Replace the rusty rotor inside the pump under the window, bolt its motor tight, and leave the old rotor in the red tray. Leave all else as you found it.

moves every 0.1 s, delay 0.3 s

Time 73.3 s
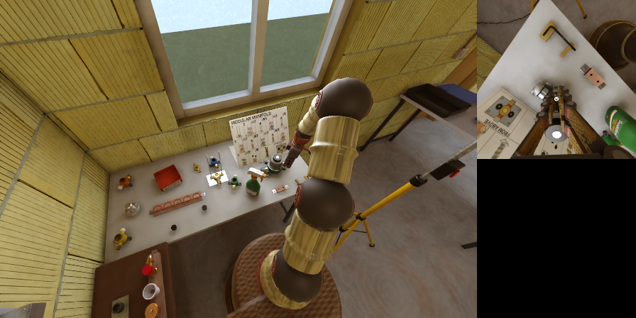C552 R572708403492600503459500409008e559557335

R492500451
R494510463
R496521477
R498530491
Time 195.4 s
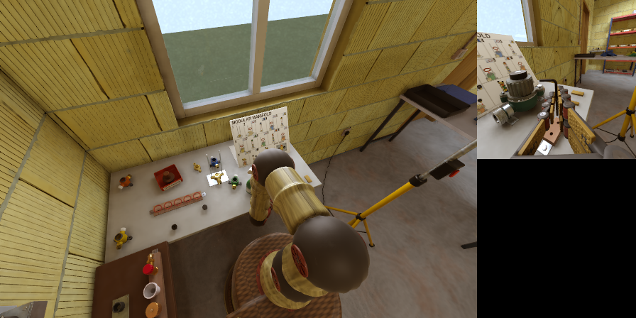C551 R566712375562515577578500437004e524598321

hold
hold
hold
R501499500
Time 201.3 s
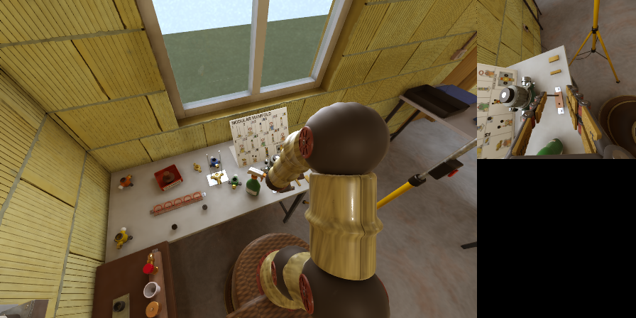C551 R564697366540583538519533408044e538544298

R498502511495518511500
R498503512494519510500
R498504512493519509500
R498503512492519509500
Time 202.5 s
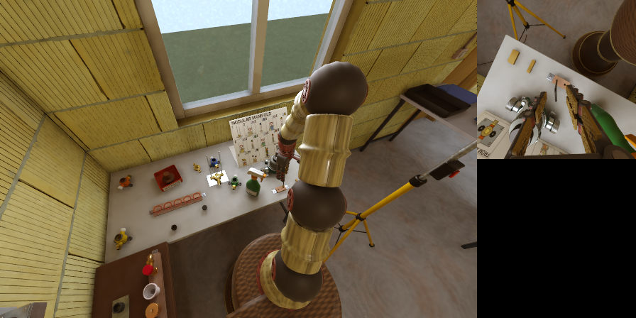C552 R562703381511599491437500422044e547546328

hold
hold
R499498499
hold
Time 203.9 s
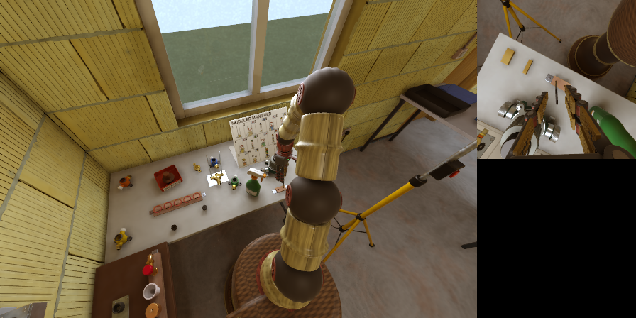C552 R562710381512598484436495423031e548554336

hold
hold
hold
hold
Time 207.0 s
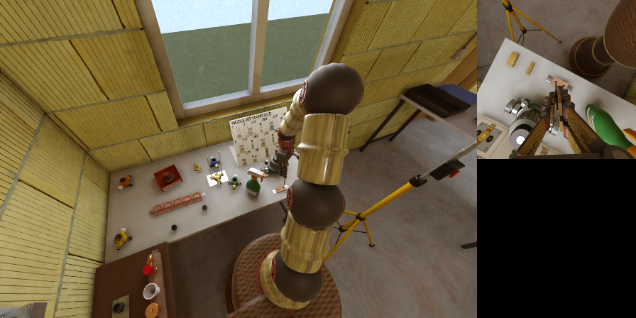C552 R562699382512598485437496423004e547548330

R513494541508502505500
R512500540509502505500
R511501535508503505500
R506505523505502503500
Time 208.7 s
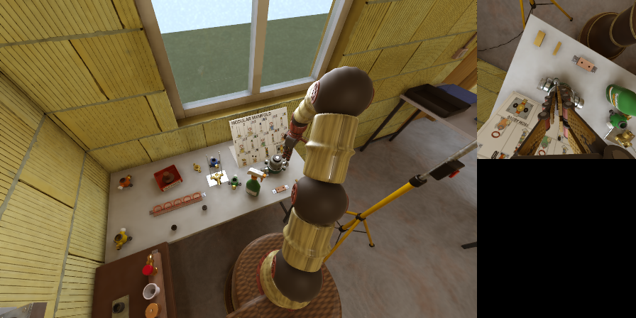C552 R569694406499600501437500422004e554550332

R500500499500508500500
R500499499501505500500
hold
hold
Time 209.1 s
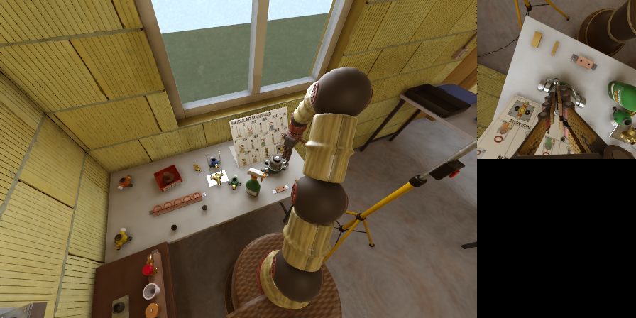C552 R569695406499600500432499427004e554551333

R499499499500501500500
hold
hold
R500499499501509500500
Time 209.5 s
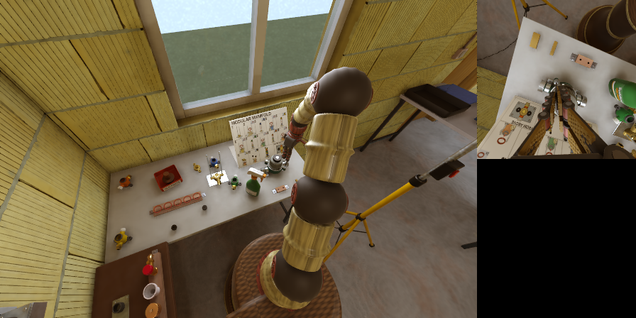C552 R569695407499600500429500430004e554551333

R501499499501518500500
R501499500500524501500
R501499500500526501500
R501499499500527500500
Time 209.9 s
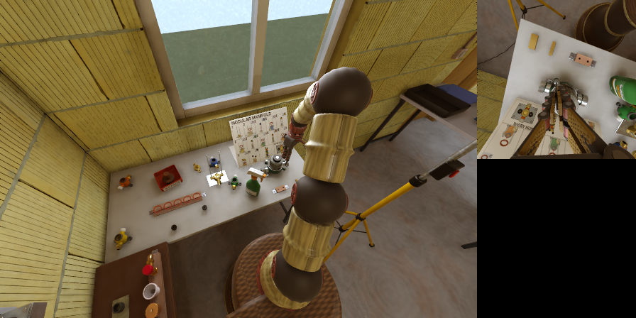C552 R569695407499600501424500435004e554551333

R501499499501528500500
R501499499501528500500
R501499499500529501500
R501499499500529501500
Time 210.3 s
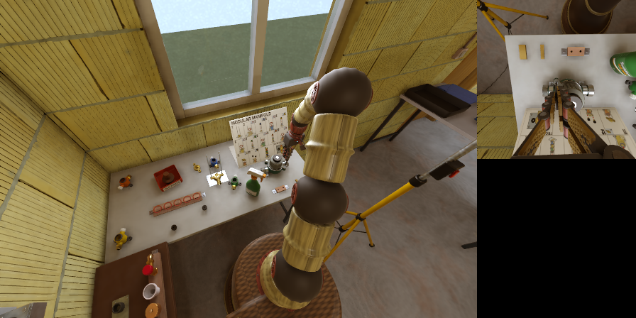C552 R570695407500600501406500466004e554551333

R501499498500529501500
R501499498501529501500
R501499498500529501500
R501499498500529501500
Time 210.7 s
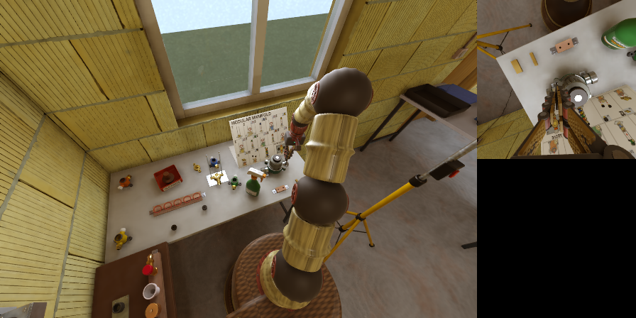C552 R571695407500600501400500508004e554551333

R501499497500529501500
R501499497501530501500
R501499497501530501500
R501499497500529501500
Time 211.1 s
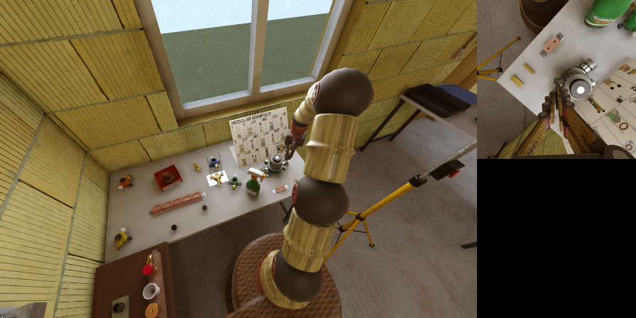C552 R572695407501600501408500539004e555552333

R500499497500526501500
R500499498500517501500
R499499498501509501500
hold
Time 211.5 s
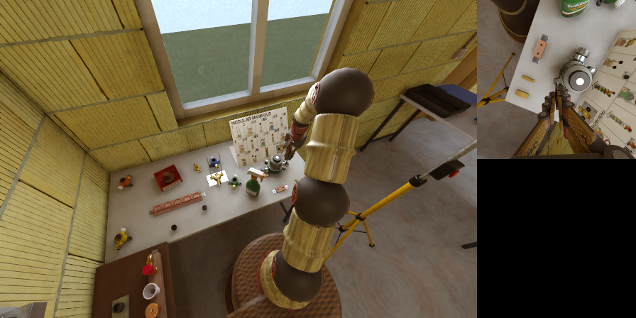C552 R572695406501600501428501569004e555551333

hold
R499499498501510501500
R500499498501516501500
R500499497501521501500
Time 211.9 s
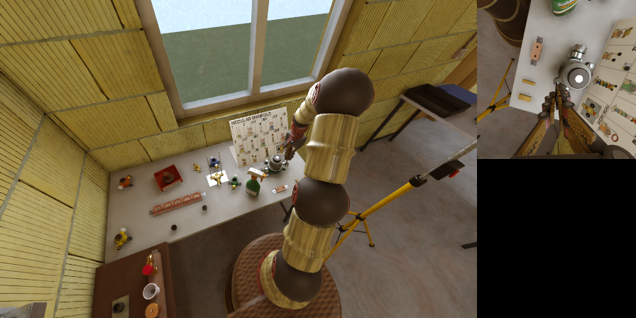C552 R572695406502600501434501575004e555551333

R500499497501524501500
R500499497501525501500
R500499497501525502500
R499499497501523502500
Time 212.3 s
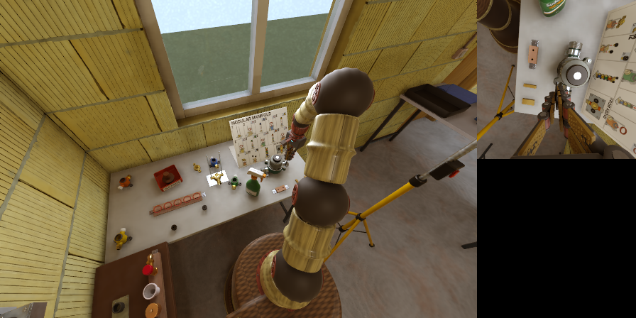C552 R573695406502600501451501587004e555551332

R499499497501521501500
R499499498501515501500
hold
hold
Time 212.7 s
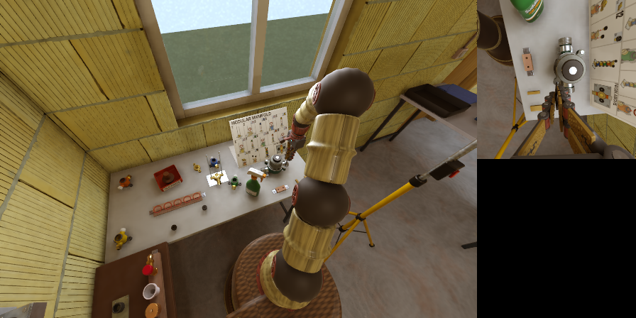C552 R573695405502600500473501596004e555551332

R499499498501514501500
R499499497501522501500
R499499497502527501500
R499499497502526501500
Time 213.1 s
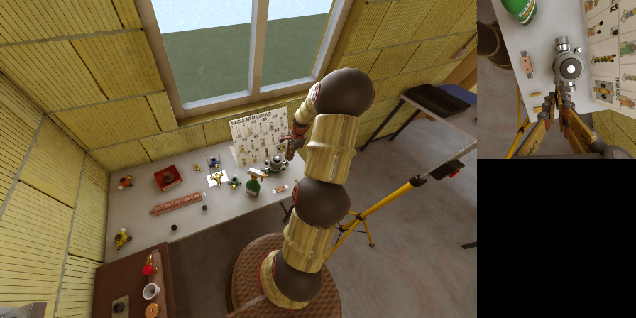C552 R573695405502600500480501598004e555551332

R499499497502519501500
hold
hold
R499499498501504501500
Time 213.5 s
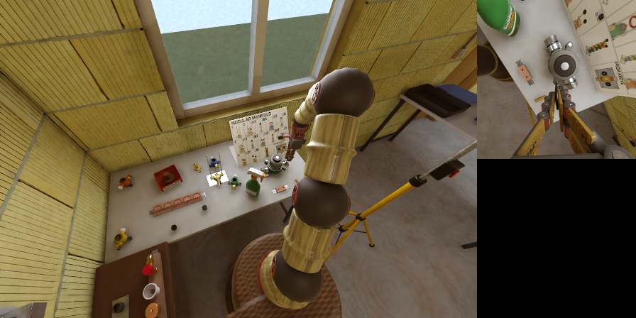C552 R573695405503600499509501600006e555551332

R499499499501495501500
R499498500501487501500
R500491500501488501500
R501481499501492501500
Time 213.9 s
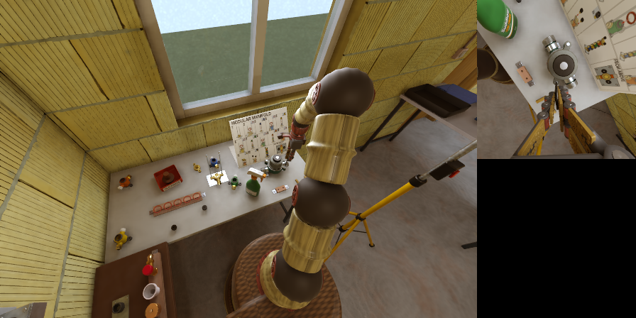C552 R573695404502600499506501600005e555551332

R503466498
R503458497500496500500
R495459502500485500500
R484468508499472500500
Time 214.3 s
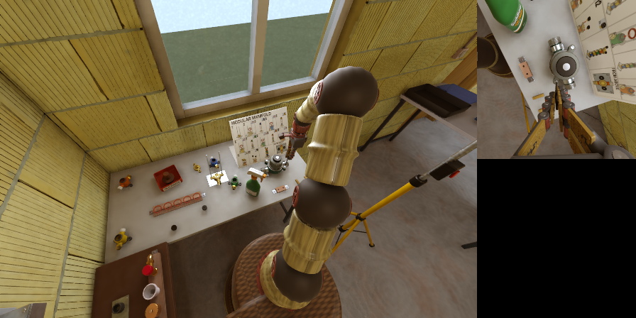C552 R573691405501600501494499600004e555550330

R473483514499461499500
R467494517500455499500
R465499517500452500500
R465498516500451500500
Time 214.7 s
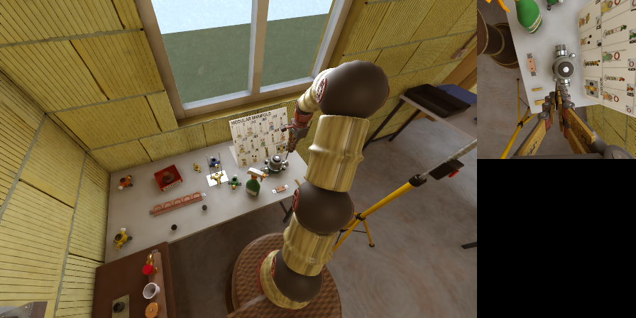C551 R570677407501600501468500595004e552544324

R465497515500451500500
R465499514500452500500
R467503513500454501500
R470509512500459501500
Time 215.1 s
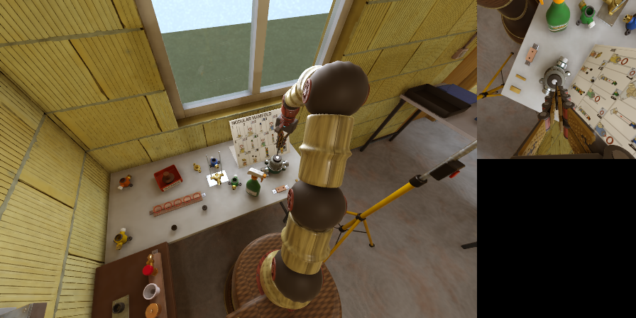C552 R556677414501600501416501554004e547546327

R481516507501473501500
R493521501501487500500
R501523497
R503522497
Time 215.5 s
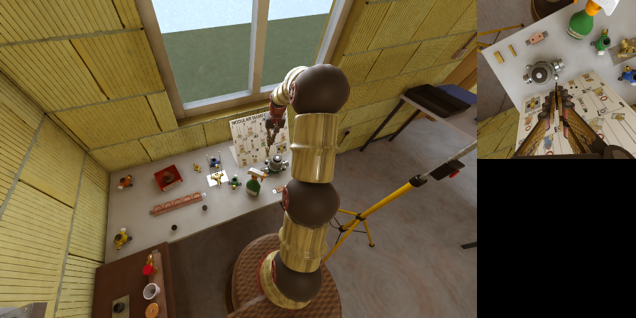C552 R543681420500600500400500493004e541550333

R503519497
R502515498
R501509498
R500503498
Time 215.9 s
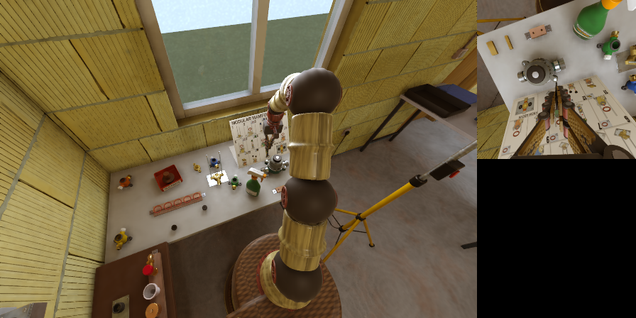C552 R544689420499600501400500490004e541553336

R500499498
hold
hold
hold
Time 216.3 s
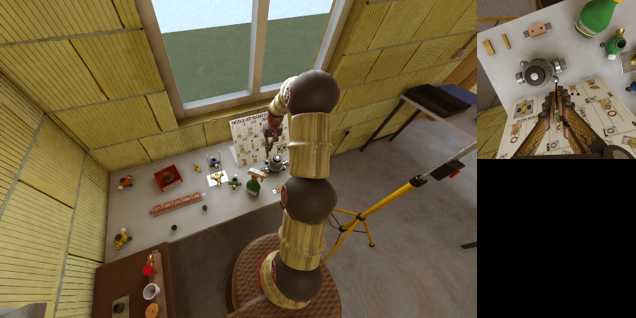C552 R544693419500600501400500490004e542555338

R499500498500497500500
R499501496500494499500
R500502496500494499500
R500501497
R500501498
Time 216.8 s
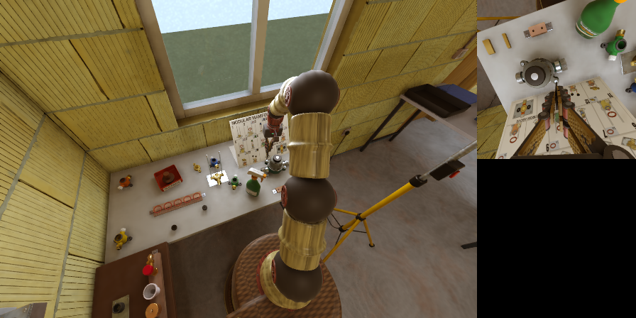C552 R544694419500600501401500488004e542555338

R500500499500501500500
R500500499500504500500
R500500499500507500500
R500500498500508500500
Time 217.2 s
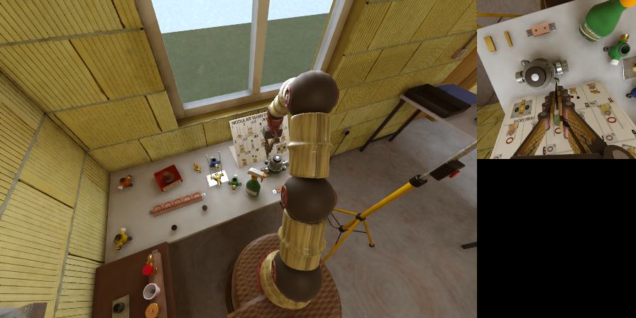C552 R545695419500600501401500484004e542555338

R500499498500507500500
hold
hold
hold
